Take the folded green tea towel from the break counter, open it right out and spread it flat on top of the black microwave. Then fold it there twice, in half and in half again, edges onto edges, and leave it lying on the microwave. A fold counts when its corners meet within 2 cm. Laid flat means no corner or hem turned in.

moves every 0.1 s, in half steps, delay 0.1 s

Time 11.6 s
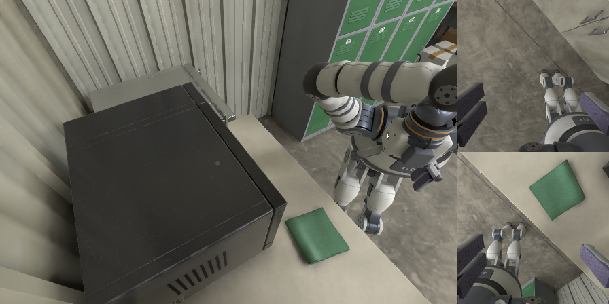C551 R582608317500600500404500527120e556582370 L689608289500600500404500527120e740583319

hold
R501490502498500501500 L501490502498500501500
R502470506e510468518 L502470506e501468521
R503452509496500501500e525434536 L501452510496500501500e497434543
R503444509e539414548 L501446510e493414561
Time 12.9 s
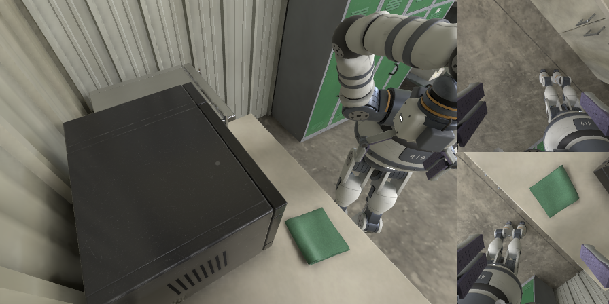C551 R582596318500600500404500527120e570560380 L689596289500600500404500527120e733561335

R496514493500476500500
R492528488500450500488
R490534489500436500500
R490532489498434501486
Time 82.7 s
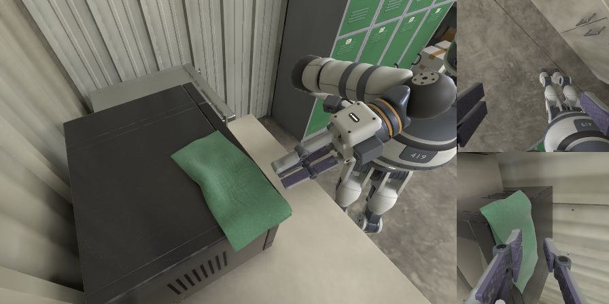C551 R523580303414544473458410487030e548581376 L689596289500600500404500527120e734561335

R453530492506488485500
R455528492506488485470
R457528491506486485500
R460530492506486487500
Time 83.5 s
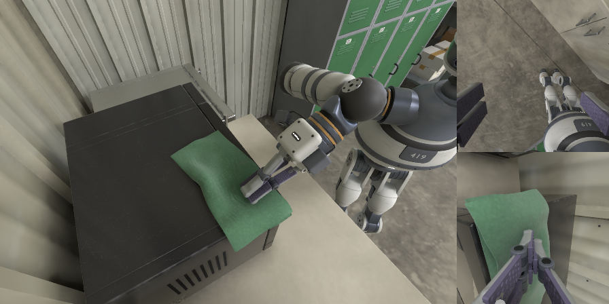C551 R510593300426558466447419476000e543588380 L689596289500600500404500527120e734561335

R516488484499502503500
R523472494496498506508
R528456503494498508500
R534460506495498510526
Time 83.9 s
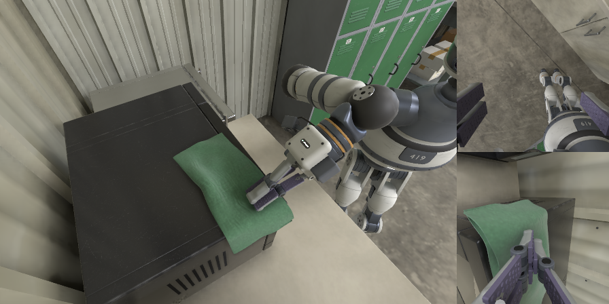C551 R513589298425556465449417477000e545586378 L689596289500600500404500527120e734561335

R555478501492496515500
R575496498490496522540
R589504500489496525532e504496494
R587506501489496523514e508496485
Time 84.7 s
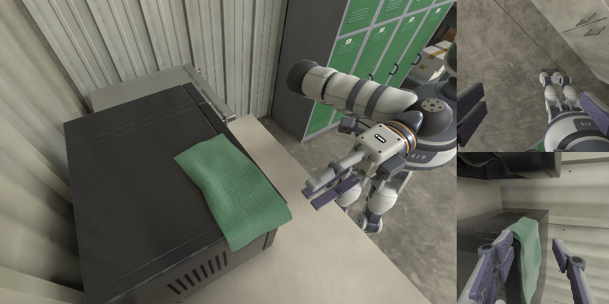C551 R540591298414525455478403489058e546585376 L689597289500600500404500527120e734561335

R517528501494500508500e507490496
R506510500499500503500
hold
hold
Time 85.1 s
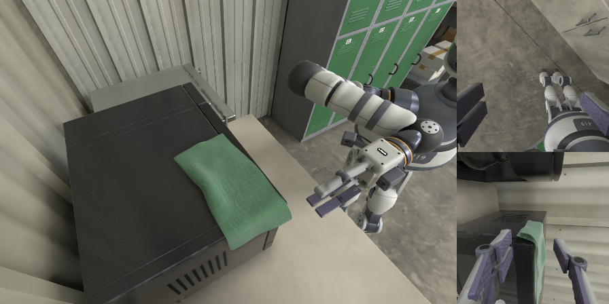C551 R542595299413520455482402491058e547584375 L689596289500600500404500527120e734561335

hold
hold
R497504499501500502497
R482526489497500509500e497504499
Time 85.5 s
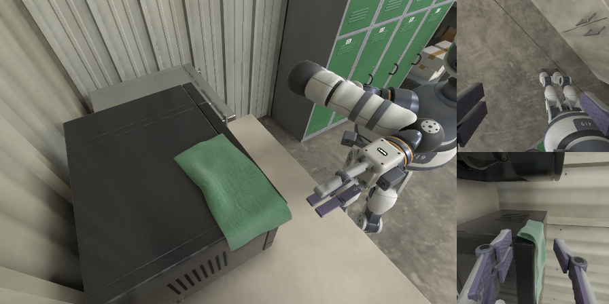C551 R542595298413520455482402491058e547584375 L689596289500600500404500527120e734561335

R463548478492500515500e499502498
R451538472493500511500
R446514470
R444504470
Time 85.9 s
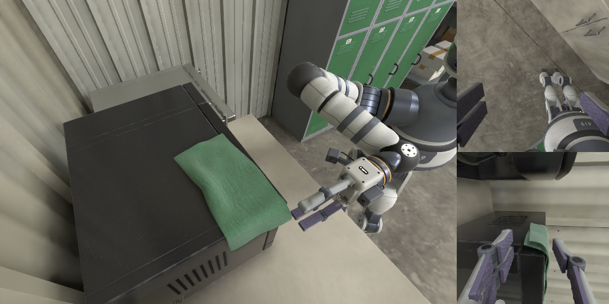C551 R531602292412512455489401495055e546585375 L689596289500600500404500527120e734561335

R444502470
R441502469
R446500471
R470492480
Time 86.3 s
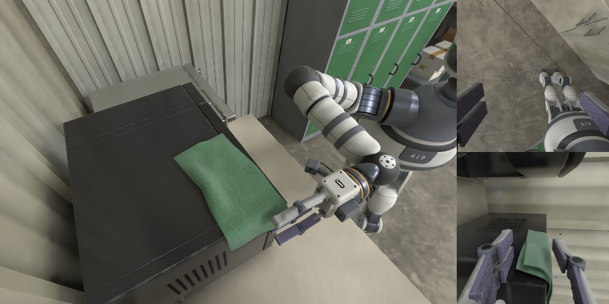C551 R519602286412512455489401495055e545588375 L689597289500600500404500527120e734561335

R494482487
R508476487
R511474482
R509462482
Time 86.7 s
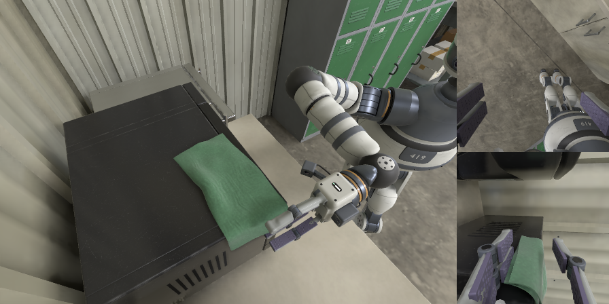C551 R520597283412512454489401495055e547586373 L689596289500600500404500527120e734561335

R505450490
R495462510
R486484528500500500475
R487500523
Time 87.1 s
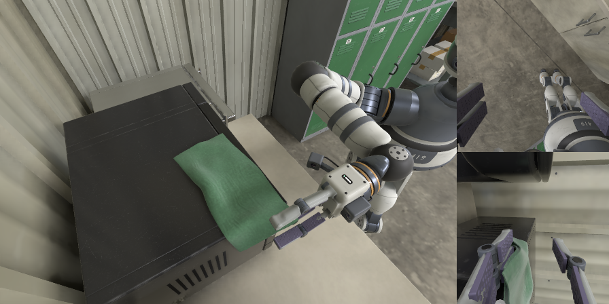C551 R519591285412512454489401494055e548583375 L689596289500600500404500527120e734561335

R494504508500500500461
R500510500
R500512500
hold
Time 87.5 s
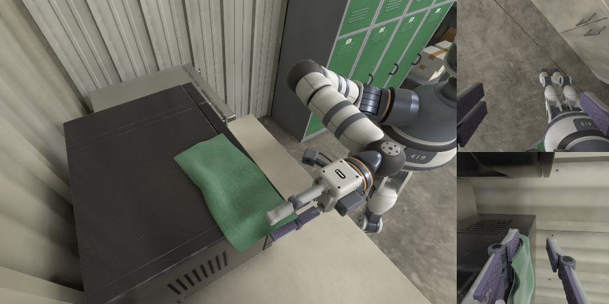C551 R519592286412512454489401495016e547584376 L689597289500600500404500527120e734561335

hold
hold
R500500500500500500484
hold
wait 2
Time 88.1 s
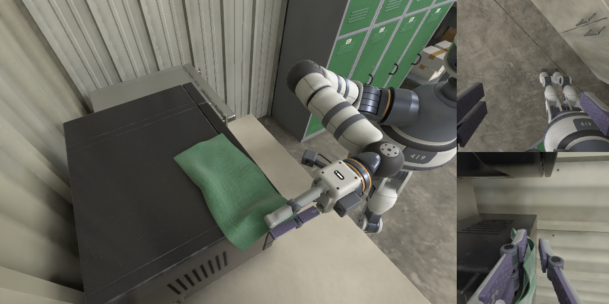C551 R519593286412512454489401495003e547584376 L689596289500600500404500527120e734561335

hold
hold
hold
hold
R497480503475504481500
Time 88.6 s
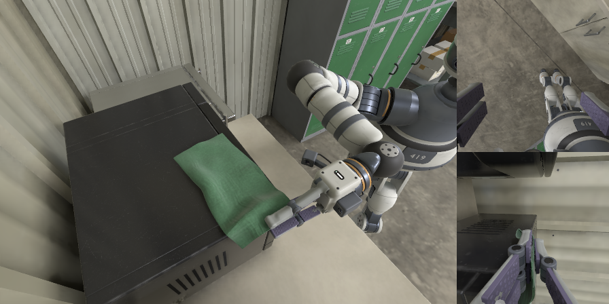C551 R519592286412512454489401495002e547584376 L689596289500600500404500527120e734561335

R494458508449506462500
R489448516437506458500
R485452524437508462500e484514520
R477456533435510463500
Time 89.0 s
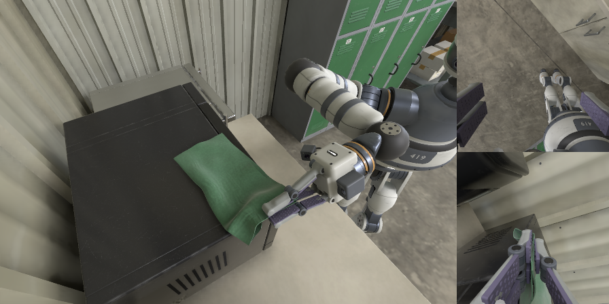C551 R516582290414518452461418541002e545585380 L689596289500600500404500527120e734561335

R473460540435510463500
R471464545436510464500
R468468551436510464500
R463476554435510463500
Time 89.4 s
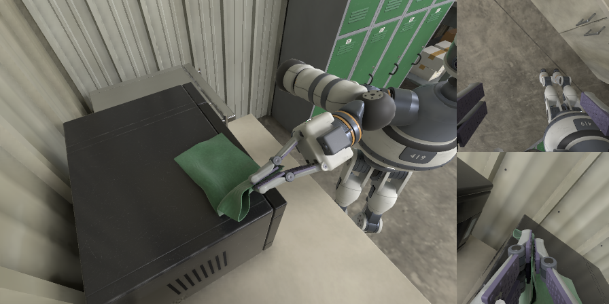C551 R510575299415517450449453572002e540589388 L689596289500600500404500527120e734561335

R463482559437510462500
R459488562436510460500
R459494562436510460500
R459502562438510459500
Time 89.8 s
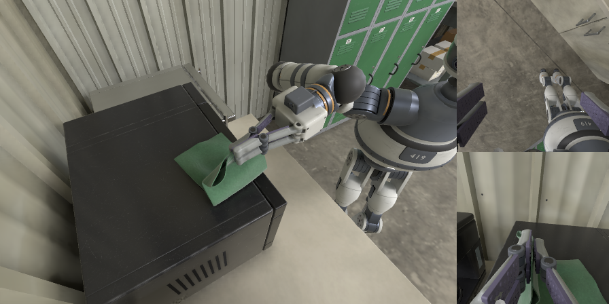C551 R502572312416517448448507585002e536598398 L689596289500600500404500527120e734561335

R461508559438510459500
R462516557438510459500
R466520551443510462500e490550533
R479514532465506476500e494532519
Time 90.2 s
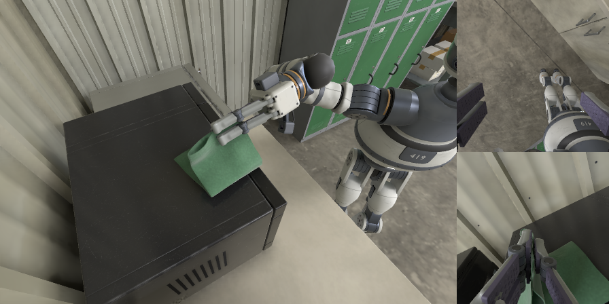C551 R495575324418517446463557573002e534608407 L689596289500600500404500527120e734561335

R493506511489502491500e497510503
R500496500497502499500e499500498
hold
hold
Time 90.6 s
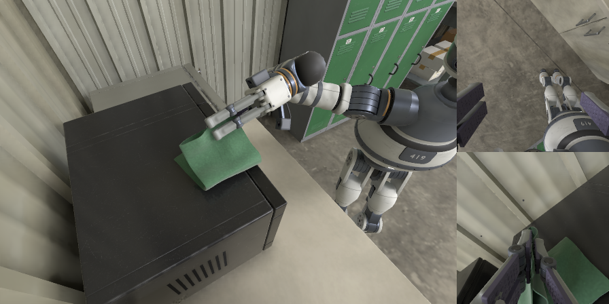C551 R493576326418517446467563570002e534610407 L689597289500600500404500527120e734562334

hold
hold
hold
hold
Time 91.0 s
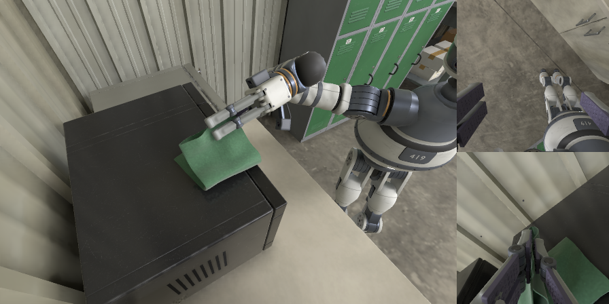C551 R494576326418517446467563570002e534610407 L689596289500600500404500527120e734561334

hold
R494508508486500490500
R490518516470502480500
R486522521465504476500
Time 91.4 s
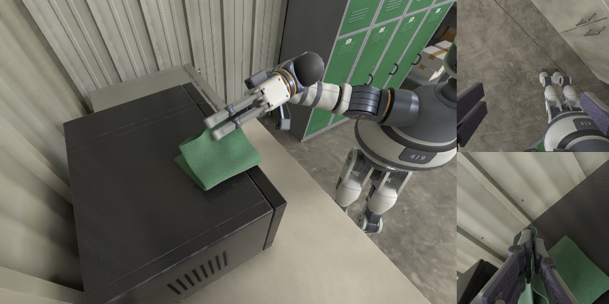C551 R493578327418517445472572564002e533612409 L689597289500600500404500527120e734561334

R486522521464504474500
R483530525455504465500
R480542530444504458500
R484548527441506456500
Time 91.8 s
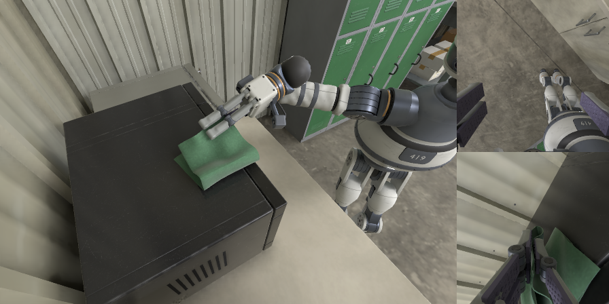C551 R489584333421517441494593536002e534620416 L689597289500600500404500527120e734561334

R489544518448506458500
R494528508468504475500
R499510503488502489500
hold
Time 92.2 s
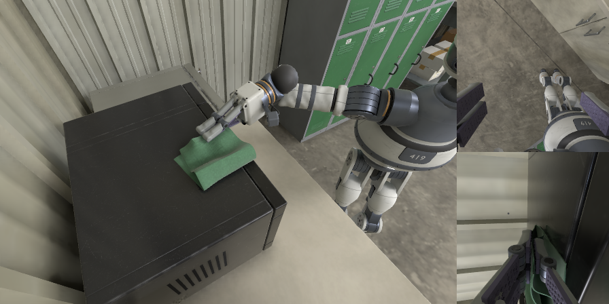C551 R488591335422518439514598511002e535626420 L689596289500600500404500527120e734562334

hold
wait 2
R499500498
R496500493
R492500490
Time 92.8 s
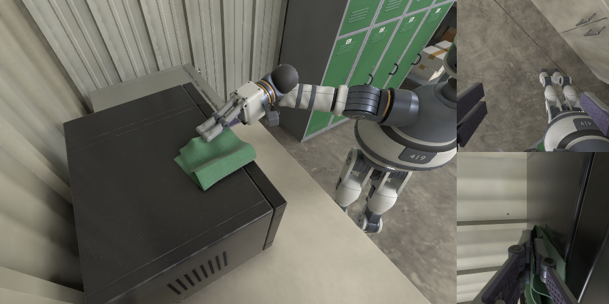C551 R488590335422518440514598511002e535626419 L689596289500600500404500527120e734561334

R493500492
hold
R500500500
hold
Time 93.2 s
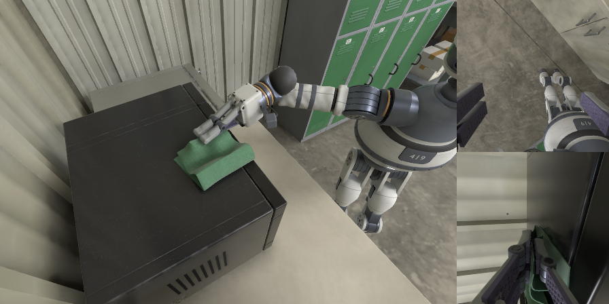C551 R486590334422518440514598511002e535625419 L689596289500600500404500527120e734561334

R500500500500500500516
R500496500
R500492500
hold
hold
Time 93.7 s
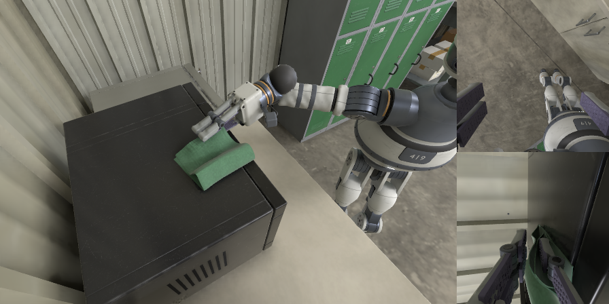C551 R486589334422518440514598511019e535624418 L689596289500600500404500527120e734561334

R500498500
R499498503
R489498516
R478500530
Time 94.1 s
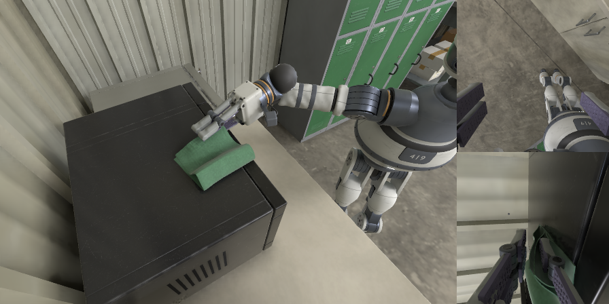C551 R486589335422518440514598511018e535625419 L689597289500600500404500527120e734561334

R474500536
R476496535500500500505
R485470537503502497500e498486501
R500446538508504491512e493462485
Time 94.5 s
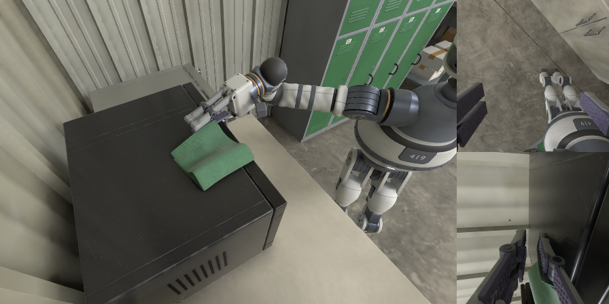C551 R481585344422520440516598512023e535627420 L689596289500600500404500527120e734561334

R532446534512502492500e493458479
R559464527517502494508e495466478
R569468524518502496500e496464480
R571468525520500496506e498458480
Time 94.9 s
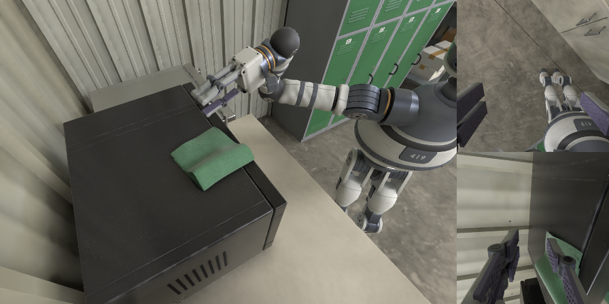C551 R491577349423529443520596522038e534619416 L689597289500600500404500527120e734561334

R572468527520500496500e499450477
R569472524518500496500e498452473
R542482513511500496500
R514494504
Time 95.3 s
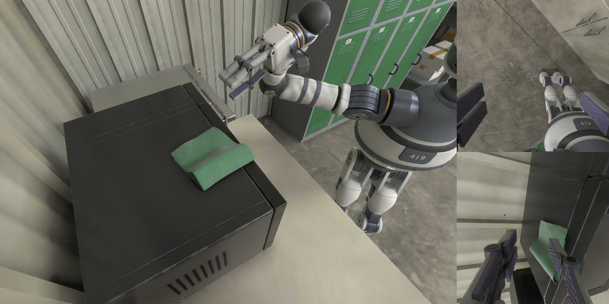C551 R504572354424537447522592533045e534610412 L689597289500600500404500527120e734562334

hold
hold
hold
hold
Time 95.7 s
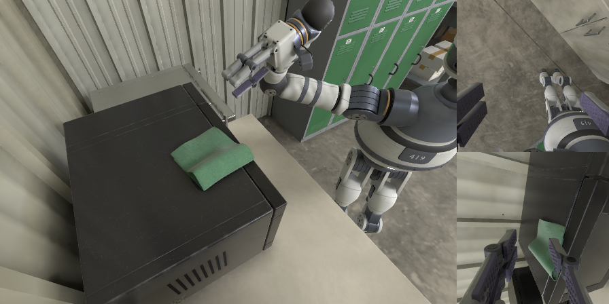C551 R504572354424538447523592533045e534610412 L689596289500600500404500527120e734562334

R475520487504500488494
R449538475509500476487
R439546468511498469500
R439546468511498469482
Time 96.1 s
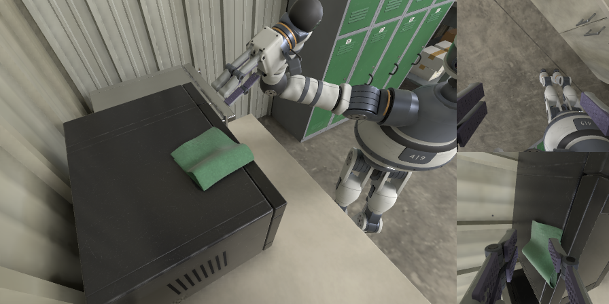C551 R496578350431552449536585538031e534608410 L689597289500600500404500527120e734562334

R439544470511500469500
R442544473510500472500
R461536479505500484500
R484526489
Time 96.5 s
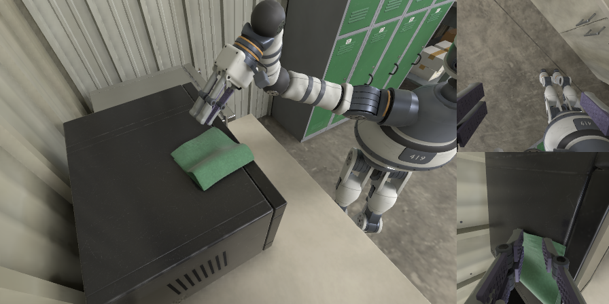C551 R485587344444568452552574544026e534604404 L689597289500600500404500527120e734562334

R496520493
R497518492
R501512489500500500500
R504506488
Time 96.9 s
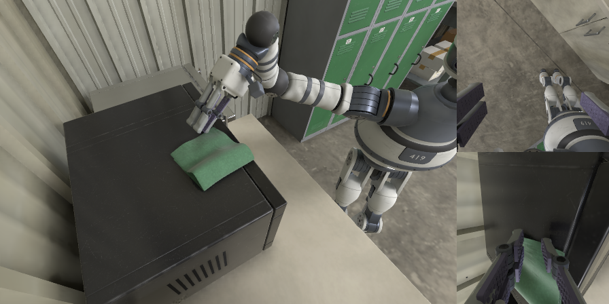C551 R484590342443567452551574543025e534606405 L689596289500600500404500527120e734562334

R508504487
R510502486
R510500486
R509496489
